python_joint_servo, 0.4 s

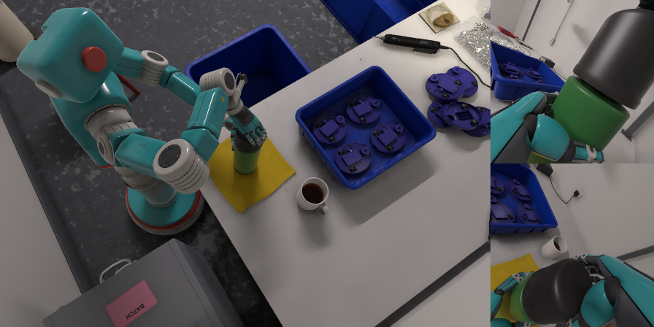R joints -24 127 40 118 86 -96 119, 328 -260 253, 2 0 -100, 33 -95 1, 63, tips -14 -1 76, 19 71 81, 5 73 82, -7 72 79, -18 66 69. L joints 55 -10 -76 65 88 -4 44, 318 -259 153, -35 -94 -7, -94 35 0, 63, tips 10 4 82, 12 -74 80, 2 -72 82, -10 -72 80, -19 -70 67. Torso joints 303. Camera 133 -542 1021, 17 26 -95, 84 -54 0
right.servo_j([-0.417, 2.209, 0.691, 2.056, 1.501, -1.684, 2.078])
right.gripper.move(0.063)
right.move_thumb(-0.014, -0.001, 0.076)
right.move_index(0.019, 0.071, 0.081)
right.move_middle(0.005, 0.073, 0.082)
right.move_ring(-0.007, 0.072, 0.079)
right.move_little(-0.018, 0.066, 0.069)
left.servo_j([0.957, -0.182, -1.328, 1.137, 1.536, -0.071, 0.766])
left.gripper.move(0.063)
left.move_thumb(0.010, 0.004, 0.082)
left.move_index(0.012, -0.074, 0.080)
left.move_middle(0.002, -0.072, 0.082)
left.move_ring(-0.010, -0.072, 0.080)
left.move_little(-0.019, -0.070, 0.067)
torso.move(0.303)

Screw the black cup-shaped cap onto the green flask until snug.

right.servo_j([-0.477, 2.276, 0.684, 1.986, 1.571, -1.714, 2.229])
right.gripper.move(0.045)
right.move_thumb(0.007, 0.034, 0.076)
right.move_index(0.013, 0.046, 0.084)
right.move_middle(0.003, 0.059, 0.083)
right.move_ring(-0.008, 0.068, 0.080)
right.move_little(-0.018, 0.067, 0.068)
left.servo_j([0.943, -0.193, -1.309, 1.121, 1.579, -0.071, 0.698])
left.gripper.move(0.053)
left.move_thumb(0.012, -0.046, 0.068)
left.move_index(0.013, -0.037, 0.083)
left.move_middle(0.003, -0.051, 0.082)
left.move_ring(-0.007, -0.061, 0.082)
left.move_little(-0.019, -0.066, 0.069)
